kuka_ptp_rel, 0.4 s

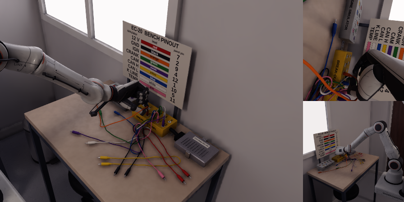R joints 1 22 112 41 -27 -90, 779 -112 86, 48 -72 -50, 83 56 0, 4, tips 24 48 155, 25 86 157, 9 62 105, -14 57 94, -30 56 85. Torso joints 441. Base. Camera 54 -709 778, 64 52 -57, 66 -75 6

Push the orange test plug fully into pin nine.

PTP_REL {A1 -2.36, A2 -10.99, A3 8.98, A4 7.65, A5 0.56, A6 -6.86}
